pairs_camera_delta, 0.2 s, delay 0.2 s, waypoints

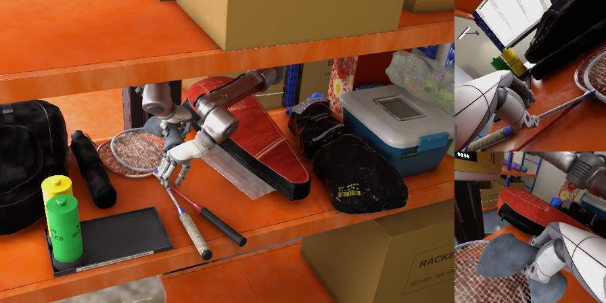R -175 -57 1840, -22 68 70, 77 -32 56, 12, tips 15 28 135, 26 55 136, 7 57 138, -12 53 131. L -166 88 1676, -29 86 41, 79 -2 61, 26, tips 14 -25 135, 25 -71 136, 7 -65 136, -11 -67 131. Base. Camera 1064, 5 -83 -55

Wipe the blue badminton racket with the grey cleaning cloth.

R: position x=+0 y=-1 z=+0 grip=-12 thumb thumb_x=+7 thumb_y=+52 thumb_z=-24 index index_x=-9 index_y=-28 index_z=-15 middle middle_x=-2 middle_y=-19 middle_z=-12 ring ring_x=+0 ring_y=-6 ring_z=-3 | L: position x=-2 y=+27 z=+18 rotation rx=-0.1 ry=+0.0 rz=+0.0 grip=-19 thumb thumb_x=+2 thumb_y=-10 thumb_z=+0 index index_x=+0 index_y=+11 index_z=+0 middle middle_x=+0 middle_y=+10 middle_z=+0 ring ring_x=+0 ring_y=+8 ring_z=+0 | base forward=+0 left=+0 turn_left=-0.1
